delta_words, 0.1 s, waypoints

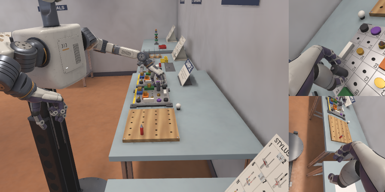R -319 335 622, 0 100 1, 55 0 84, 39, tips 15 20 124, 24 74 126, 6 74 125, -10 40 66, -22 39 59. L 65 531 1455, 2 100 -2, -90 3 43, 33, tips 15 -23 124, 24 -71 125, 6 -70 125, -10 -40 66, -21 -39 59. Base. Camera 589, -2 39 92, 100 5 0

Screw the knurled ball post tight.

R right 0 open 1t499500500i500500500m500501500r500500500l500500500 L right 2 ccw 30 close 1t500500500m500499500r500500500l499499500 B500500500
